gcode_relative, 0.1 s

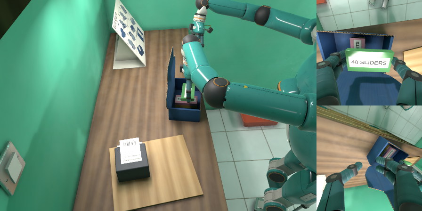R 603 -245 169, 5 46 -89, -70 65 30, 32, tips 0 -25 145, 12 24 146, -12 23 147. L 544 5 130, 0 -1 -100, -23 97 -1, 100, tips 0 59 146, 12 -58 147, -12 -58 147. Base. Camera 284 903 907, 31 -67 -68, -93 -37 -6

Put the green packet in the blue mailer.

T1 G91 G1 X0.0 Y0.0 Z0.0 A0.0 B0.0 C0.0 S31.6
T2 G91 G1 X6.7 Y-11.5 Z-15.7 A0.0 B0.0 C0.0 S85.0
